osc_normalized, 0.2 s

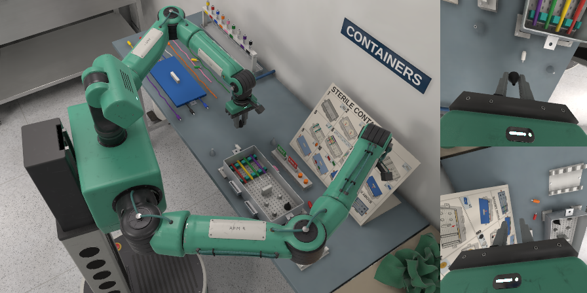R 745 -233 186, 0 0 -100, -98 -21 0, 27. L 519 192 104, 0 0 -100, -98 -22 0, 24. Base. Camera 82 -794 1274, 21 60 -77, 94 -34 0

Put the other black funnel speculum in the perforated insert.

[0.000, -0.002, 0.000, 0.000, 0.000, 0.000, 0.51, -0.012, -0.292, 0.001, 0.005, 0.002, -0.007, 1.00, 0.000, 0.000, 0.000]
